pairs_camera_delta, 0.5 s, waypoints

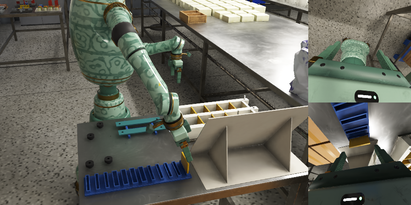R 108 170 1053, 32 79 52, -24 -46 86, 86. L 129 -154 1794, -1 88 47, 24 46 -86, 110. Base. Camera 1545, 1 -88 -47

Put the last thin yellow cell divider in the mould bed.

R: position x=+5 y=+44 z=+25 rotation rx=-0.3 ry=+0.0 rz=+0.0 | L: position x=+0 y=+0 z=+0 | base forward=+0 left=+0 turn_left=+0.0
